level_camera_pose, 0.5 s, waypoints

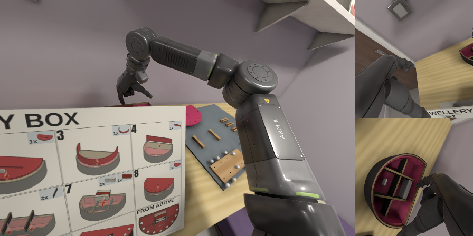R -121 263 441, 30 86 42, -92 38 -13, 71, tips 15 -12 123, 15 105 123, 6 44 74, -10 40 66, -22 39 59. L -281 -19 137, 0 100 0, 60 0 -80, 96, tips 15 12 123, 23 -106 124, 6 -106 125, -10 -40 67, -21 -39 60. Base. Head -38 22. Camera 387, 12 59 80, 98 -20 0
R470566360530586542408538487071t500500500i500500500m500500500r500500500l500500500 L430495284500600500560500420096t500500500i500500500m500500500r500500500l500500500 B500500500 E500500

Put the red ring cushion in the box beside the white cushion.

R474566359550581532415553501071 Li499500500
